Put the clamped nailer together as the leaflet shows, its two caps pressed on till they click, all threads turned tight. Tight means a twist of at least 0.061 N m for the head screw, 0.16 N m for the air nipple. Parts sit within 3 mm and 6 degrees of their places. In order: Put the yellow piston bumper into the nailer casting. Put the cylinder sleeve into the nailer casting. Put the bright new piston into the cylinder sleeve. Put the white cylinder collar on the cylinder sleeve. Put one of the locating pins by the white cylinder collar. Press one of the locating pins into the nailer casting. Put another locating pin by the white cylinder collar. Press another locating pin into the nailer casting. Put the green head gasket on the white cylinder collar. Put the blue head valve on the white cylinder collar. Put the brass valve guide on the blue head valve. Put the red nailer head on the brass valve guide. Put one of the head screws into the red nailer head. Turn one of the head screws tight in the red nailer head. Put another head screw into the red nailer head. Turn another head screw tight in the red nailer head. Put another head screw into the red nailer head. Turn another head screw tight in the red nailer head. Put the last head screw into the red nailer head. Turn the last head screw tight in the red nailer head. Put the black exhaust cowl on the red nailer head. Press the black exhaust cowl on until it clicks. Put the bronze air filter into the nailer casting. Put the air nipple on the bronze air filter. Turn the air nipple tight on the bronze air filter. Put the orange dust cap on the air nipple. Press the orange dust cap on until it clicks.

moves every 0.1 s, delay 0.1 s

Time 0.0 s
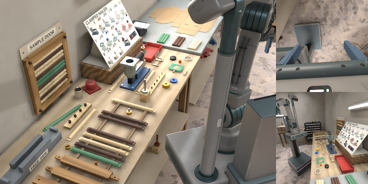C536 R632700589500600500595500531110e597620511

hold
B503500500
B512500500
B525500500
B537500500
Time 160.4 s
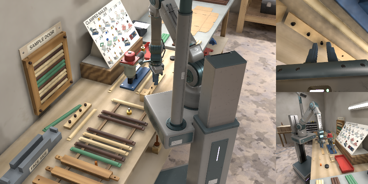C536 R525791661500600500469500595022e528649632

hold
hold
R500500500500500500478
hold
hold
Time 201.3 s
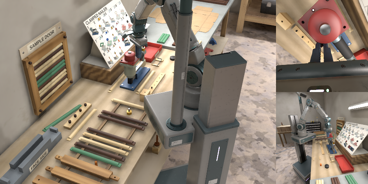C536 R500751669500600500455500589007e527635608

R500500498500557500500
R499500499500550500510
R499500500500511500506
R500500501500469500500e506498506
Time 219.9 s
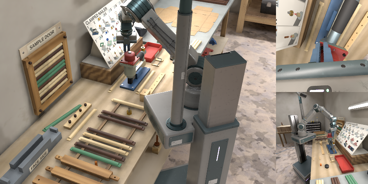C536 R484751676500600500599500484007e500652600

R502499500500511500506e496503497
R500500500500469500500
R498500500500447500500
R498500500500443500500
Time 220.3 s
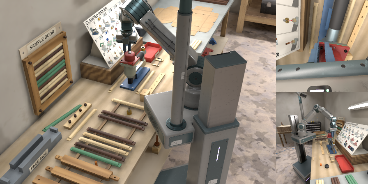C536 R484751676500600500600500495013e500652600

R498500499500442500500e514490509
R498500498500442500500
R498499499501443500500
R499499499500450500487
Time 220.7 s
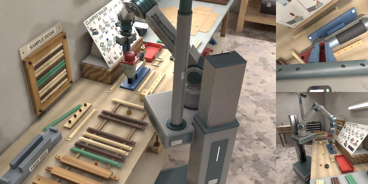C536 R483751675500600500571500571013e506647604

R500499500500487500500e502499501
R501500501500528500500
R502500501500550500500
R502500501500555500500
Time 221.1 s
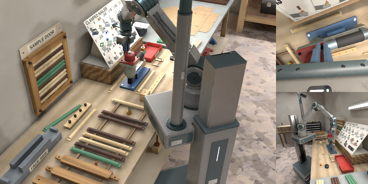C536 R483751675500600500569500572007e508646605

R502500501500555500500e482512489
R503500501500554500500
R503500500500554499500
R503500500500550499500
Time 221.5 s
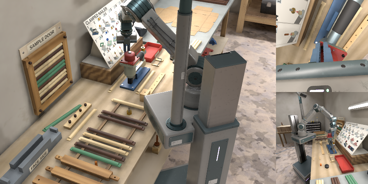C536 R484751676500600500600500492007e501651600

R502500500500532500500
R502500500500513500500
hold
hold
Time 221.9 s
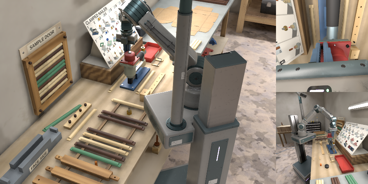C536 R484751676500600500593500463007e499653599

R500500500500478500510e503498502
R500500501500456500506
R499500500500446500500
R498499500500445500500
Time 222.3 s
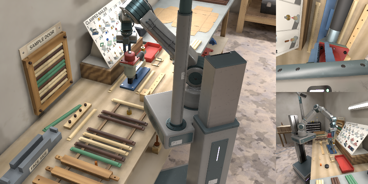C536 R484751676500600500600500502013e500651600

R498500499500446500500e513490508
R498500499500446500500
R498500498500446500500
R499500499500453500487
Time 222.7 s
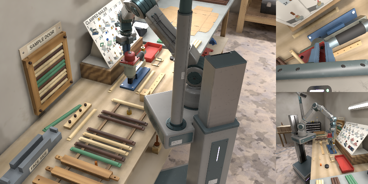C536 R483751675500600500569500572013e507647604

R500499500500491500500
R501500501500532500500e490506492
R502500501501554500500
R503500501500558500500
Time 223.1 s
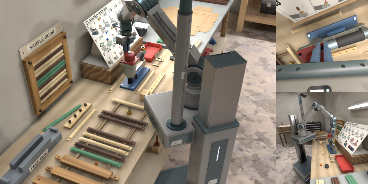C536 R483751675500600500571500570007e508646605

R503500501500558500500e483511489
R503500500500557500500
R503500500500557499500
R503500500500550499510e485513490
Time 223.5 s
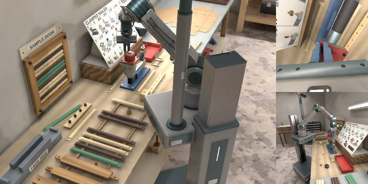C536 R484751676500600500599500484007e500652600

R502500500500512500505
R499500500500469500500
R498500500500446500500e513489508
R498499500500442500500
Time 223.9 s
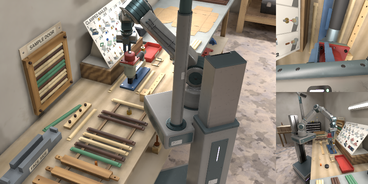C536 R484751676500600500600500495012e500652600

R498500499500443500500
R498499499500443500500
R498499499500442500500e514491509
R498500498500450500488
